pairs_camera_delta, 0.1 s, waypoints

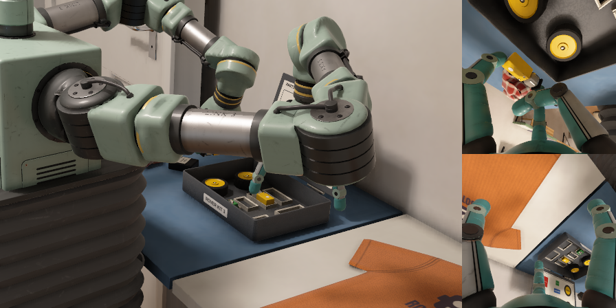R 120 52 1286, -6 93 37, -66 -31 68, 142, tips 0 -82 147, 71 41 147, -71 41 147. L -48 -5 1695, -26 71 66, 26 70 -66, 58, tips 0 -28 102, 53 -29 148, -20 -11 147. Base. Camera 1494, 6 -93 -37

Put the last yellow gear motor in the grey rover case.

R: position x=+0 y=+0 z=+0 rotation rx=+0.0 ry=+0.0 rz=-0.1 index index_x=+0 index_y=+0 index_z=+0 | L: position x=+39 y=+5 z=-6 rotation rx=-1.3 ry=+22.0 rz=+8.1 grip=-14 thumb thumb_x=+0 thumb_y=+0 thumb_z=-1 index index_x=-12 index_y=+5 index_z=+1 middle middle_x=+11 middle_y=-2 middle_z=-3 | base forward=+0 left=+0 turn_left=+0.0
